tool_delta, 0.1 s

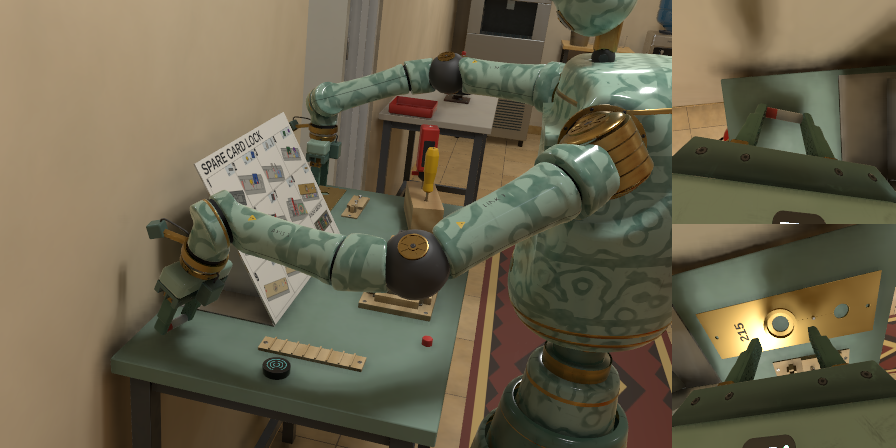R 2 557 1620, -1 100 1, 24 -1 97, 66. L -210 576 976, -35 91 21, 54 1 84, 49. Base. Camera 613, 3 37 93, 100 -8 0

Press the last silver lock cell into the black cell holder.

R500500500 L477519480489496525490 B500500500
